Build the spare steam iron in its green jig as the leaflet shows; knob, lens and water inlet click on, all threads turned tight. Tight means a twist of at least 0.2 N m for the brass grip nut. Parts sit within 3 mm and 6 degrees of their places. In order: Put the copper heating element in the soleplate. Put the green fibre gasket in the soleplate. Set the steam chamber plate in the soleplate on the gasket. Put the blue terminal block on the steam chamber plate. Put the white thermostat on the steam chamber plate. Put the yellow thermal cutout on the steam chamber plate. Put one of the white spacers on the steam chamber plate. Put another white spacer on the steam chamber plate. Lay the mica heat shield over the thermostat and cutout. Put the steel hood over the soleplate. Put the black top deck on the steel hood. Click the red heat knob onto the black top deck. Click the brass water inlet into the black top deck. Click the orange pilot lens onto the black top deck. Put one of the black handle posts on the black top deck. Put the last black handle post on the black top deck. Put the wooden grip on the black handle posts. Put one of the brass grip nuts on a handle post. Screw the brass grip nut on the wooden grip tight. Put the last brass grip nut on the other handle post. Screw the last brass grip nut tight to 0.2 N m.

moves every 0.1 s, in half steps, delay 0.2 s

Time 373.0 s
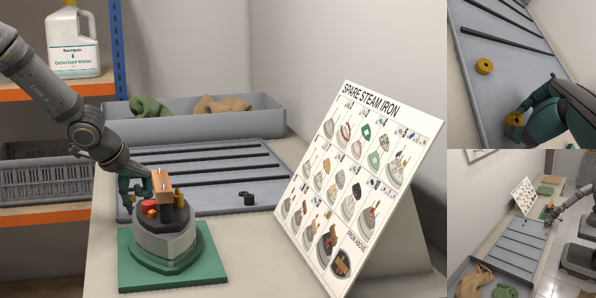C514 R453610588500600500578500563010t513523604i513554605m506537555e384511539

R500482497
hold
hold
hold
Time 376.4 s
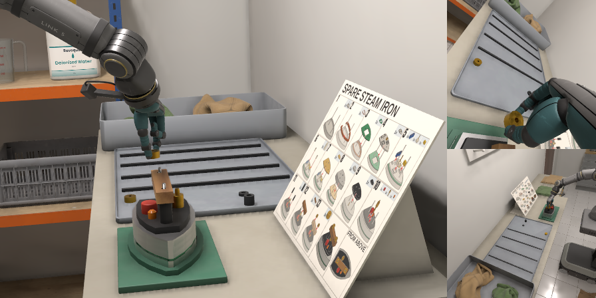C514 R467574555500600501528499596010t513523604i513554605m506538553e393494525

R512498470500480500500
R506498482500488500500t502515496
hold
hold
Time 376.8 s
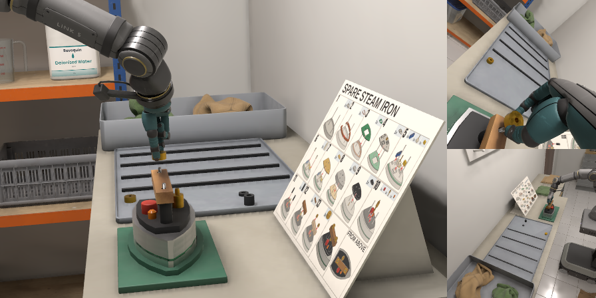C514 R470574548500600501513499599010t513523604i513554605m506538553e397497523

hold
hold
R500506500
R500512500499500498500
R500516500
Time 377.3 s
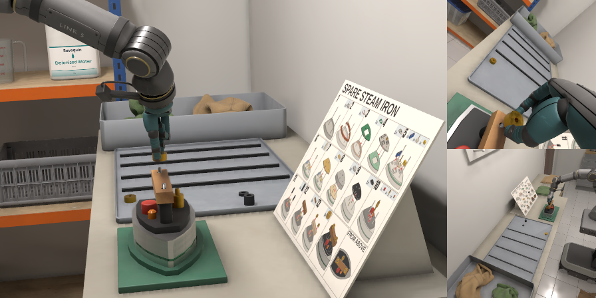C514 R470573548500600501511499599010t513523604i513554605m506538553e398497523

R500516500
R500514500
R500512500
R500510500
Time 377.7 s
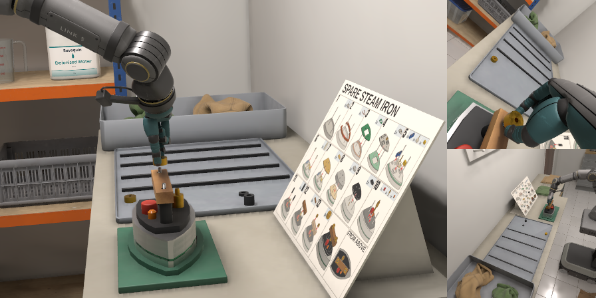C514 R470576548501600500511500599010t513523604i513554605m506538553e398498523

R500510500
R502510499
R502510499
hold
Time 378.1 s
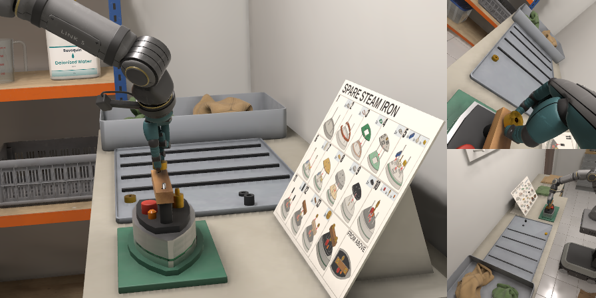C514 R470578548501600500511500599010t513523605i513554605m506538553e399498523

hold
hold
R502502499500508500500
R502502499500516500500
R502502499500528500500
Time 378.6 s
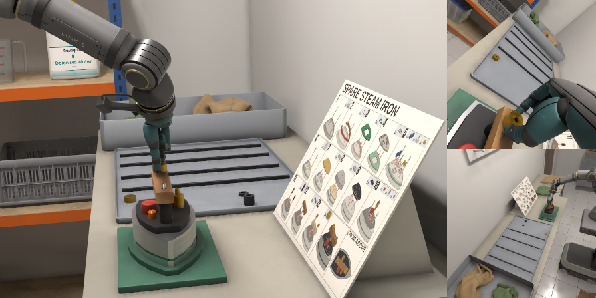C514 R470578548501600500511500599010t514523605i513554605m506538553e399498523

R502502499500540503500
R502502499500558503500t501515496i502487496
R502502499501574502500
R502502499500584500500
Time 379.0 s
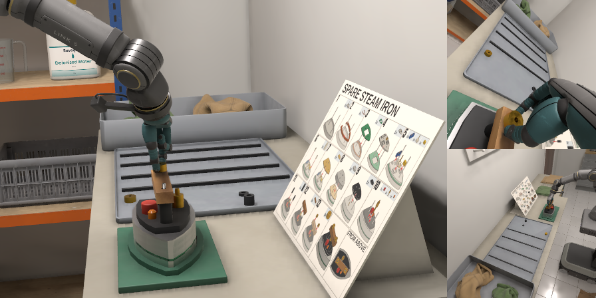C514 R470579548500600500530500595010t513523605i513554605m506538553e395496524

R500502497500586500500
R500502497500580500500
R502502499500572500500
R502502499500562500500
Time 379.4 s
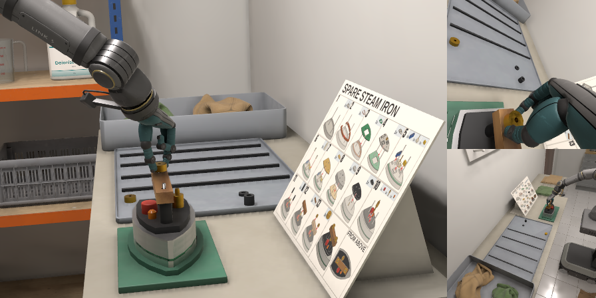C514 R470579548500600500564500577010t513523605i513554605m506538553e389492524

R500502500500554500500
R499502498500550500500
R499502498500548500500
R502502499500548500500
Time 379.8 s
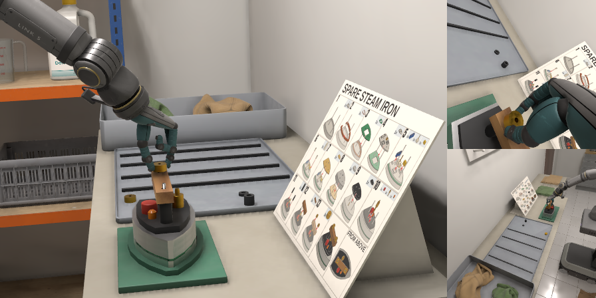C514 R470579548500600500588500548010t512523605i513554605m506538553e383490526

R502502499500546500500
R500504500500548500500
R500504500500550500500
R500504500500554500500e482508568
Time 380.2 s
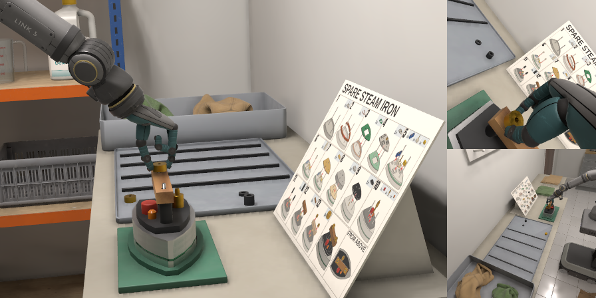C514 R470579548500600500597500525010t512523604i513554605m506538553e380489530

R500504500500560500500
R500504500498568501500
R502502499497578500500
R502500499497592500500t504514496
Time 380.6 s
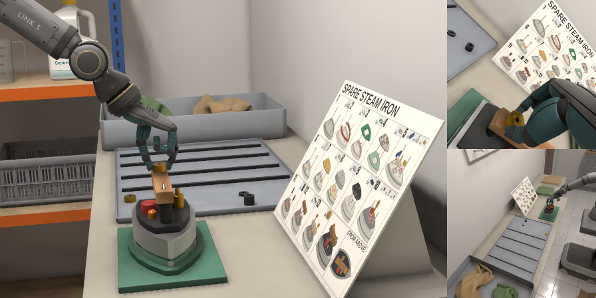C514 R470579548499600501600501499010t512523604i513554605m506538553e378490537

R502500499499604498500
R500500500499622498500
R500500500499634498500
R501502502499644498500
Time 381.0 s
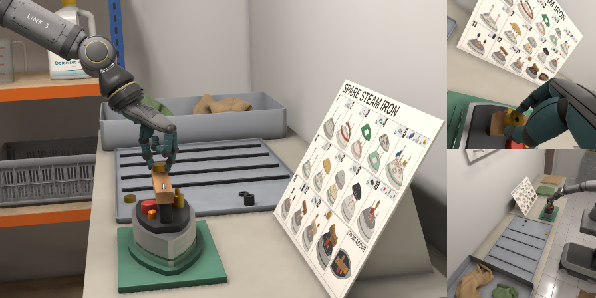C514 R470579547499600501583501444010t513523605i513554605m506538553e374502562

R501502502499648498500
R501502502497650500500
R501502502498650501500
R500502500498650501500
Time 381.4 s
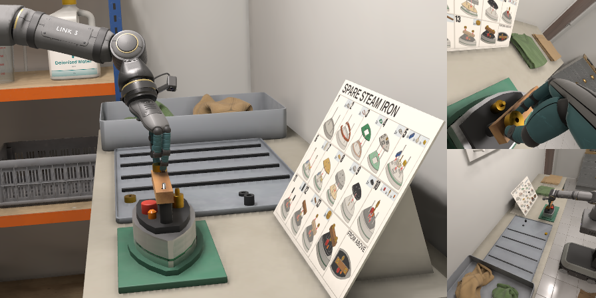C514 R470579548500600501520501402010t512523604i513555605m506538553e384520573

R500502500498644501500
R500502500500624503500
R500502500500600503500
R499504498501580502500e567498424
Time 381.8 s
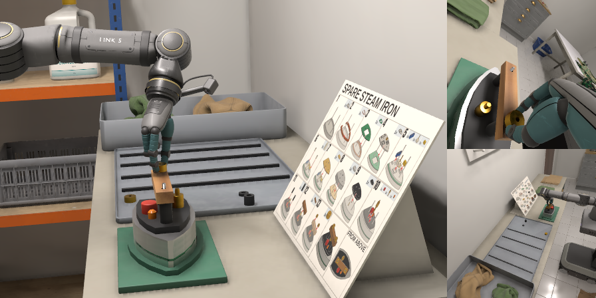C514 R470579548501600500452500412010t512524604i513555606m506538553e399528568

R499504498501564502500e554474417
R502500499501552502500e544464410
R503498500502534499500
hold
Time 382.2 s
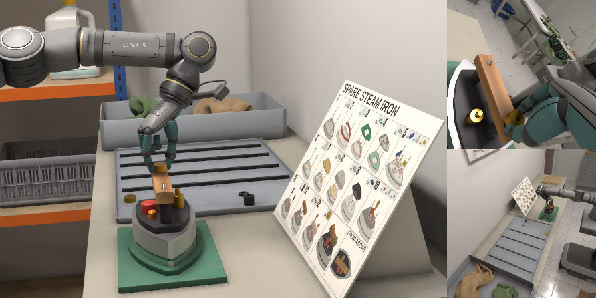C514 R469579548499600500418499443010t513524604i513555605m506538553e413529553

hold
hold
R503500500500502500500
hold
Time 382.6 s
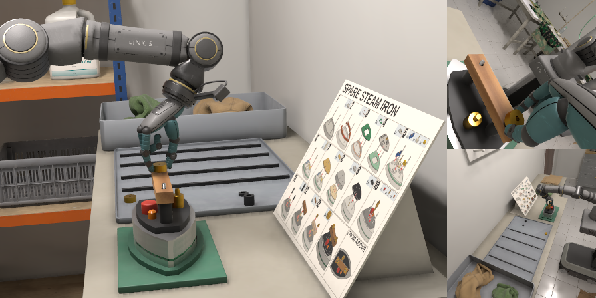C514 R470579548500600500413500450010t514524604i513555606m506538553e414527549

hold
hold
R502500499500494500500t501506499i501492498
R502498499500486500500t500499500i500499500
R502498499500474500500i500501500
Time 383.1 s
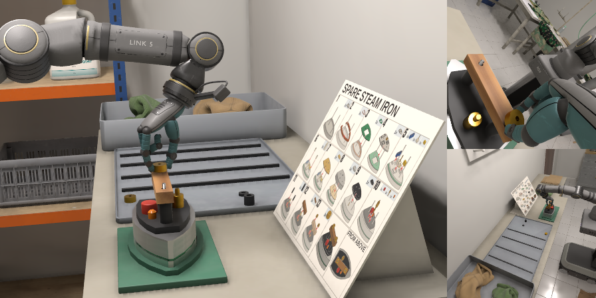C514 R470579548500600500413500451010t514524604i513555606m506538553e415527549

R500496500500460500500t500498500i500501500
R500498500500440500500t500498500i500501500
R500496500500420500500t500497500i500502500e448446528
R499498498500394500500t500495500i501504499m500499503
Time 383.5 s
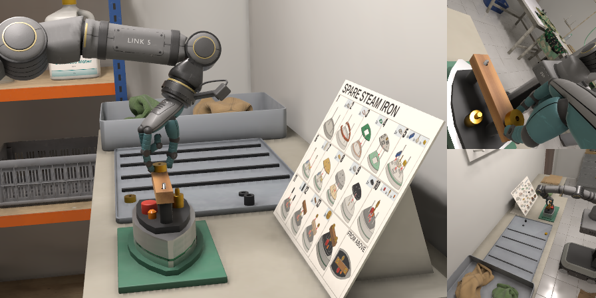C514 R470579548500600500421500438013t513522604i513558606m506538553e412524552

R499498498500372500500m500500505
R499498498500358500500i500502499m500500505
R499498498500352500500t499499500i499500500m500500505
R499498498500350500500m500499504
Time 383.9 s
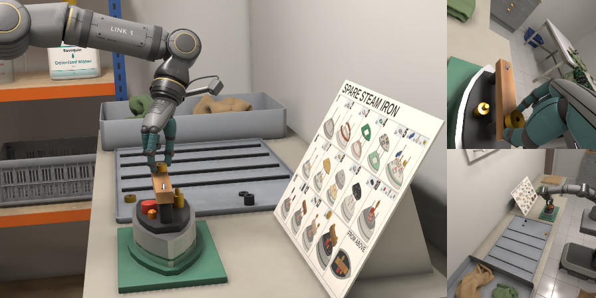C514 R470579548500600500467500406019t513518604i513562605m506537556e400512556

R499500498500350500500m500499504
R498500501499350498500
R498502501499350498500
R498502501500352500500
